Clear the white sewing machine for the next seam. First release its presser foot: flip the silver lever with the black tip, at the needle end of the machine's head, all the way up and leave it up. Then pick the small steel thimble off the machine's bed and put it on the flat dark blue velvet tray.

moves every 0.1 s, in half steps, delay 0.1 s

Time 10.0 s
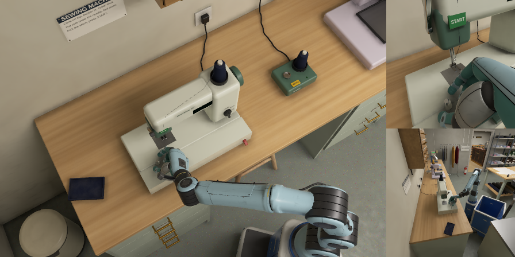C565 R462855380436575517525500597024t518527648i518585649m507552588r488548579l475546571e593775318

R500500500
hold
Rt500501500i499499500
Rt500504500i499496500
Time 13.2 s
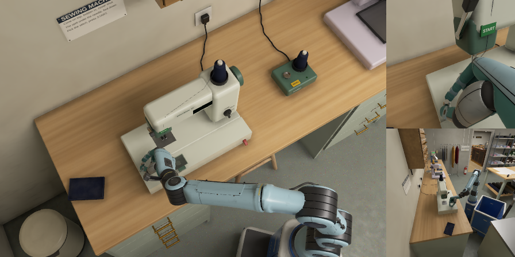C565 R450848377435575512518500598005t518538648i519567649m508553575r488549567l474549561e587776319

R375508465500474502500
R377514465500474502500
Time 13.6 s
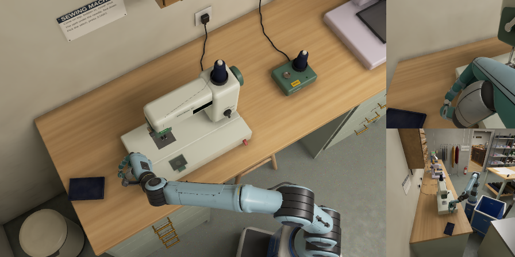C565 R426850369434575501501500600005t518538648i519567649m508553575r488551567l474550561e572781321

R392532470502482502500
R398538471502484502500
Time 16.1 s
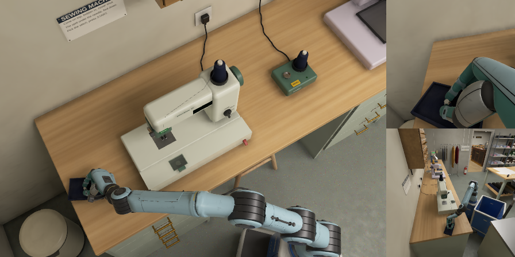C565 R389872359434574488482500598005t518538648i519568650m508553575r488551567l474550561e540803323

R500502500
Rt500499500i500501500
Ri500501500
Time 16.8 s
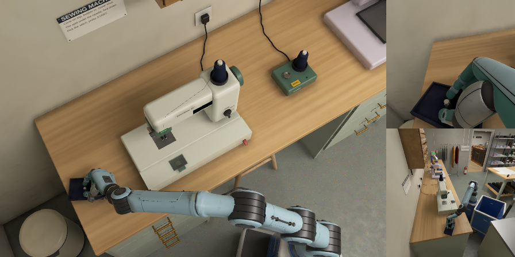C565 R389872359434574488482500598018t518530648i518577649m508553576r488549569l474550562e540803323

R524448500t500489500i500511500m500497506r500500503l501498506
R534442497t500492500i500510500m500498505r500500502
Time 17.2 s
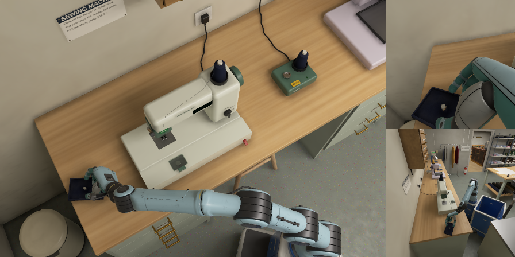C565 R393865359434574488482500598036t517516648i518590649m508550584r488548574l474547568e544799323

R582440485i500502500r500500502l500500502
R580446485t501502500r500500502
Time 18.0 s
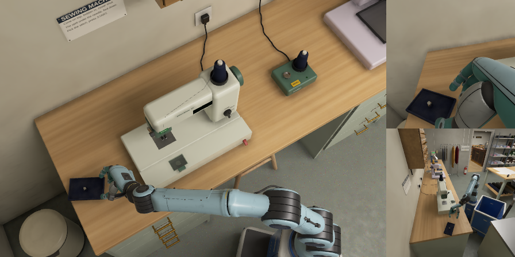C565 R412850355434574488482500598040t518515648i518595649m508551588r488548579l475547571e563786320

hold
hold
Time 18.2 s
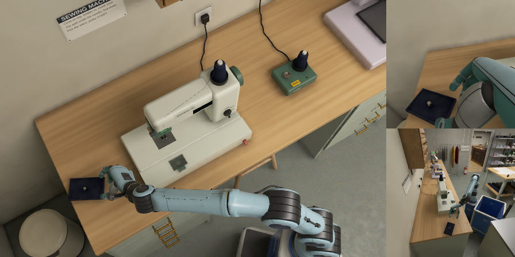C565 R412850355434574488482500598040t518515648i518595649m508551588r488547579l475547571e563786320

hold
hold
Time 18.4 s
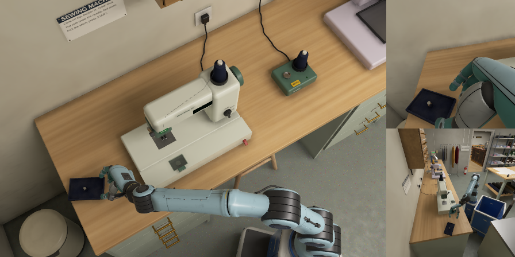C565 R412850355434574488482500598040t518515648i518595649m508551588r488547579l475547571e563786320

hold
hold
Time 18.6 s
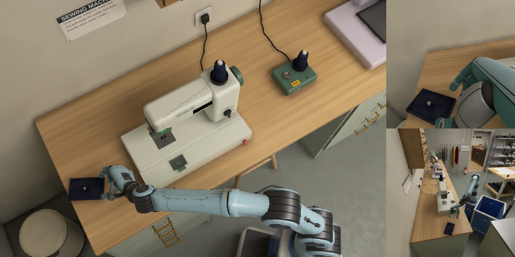C565 R412850355434574488482500598040t518515648i518595649m508551588r488547579l475547571e563786320

done
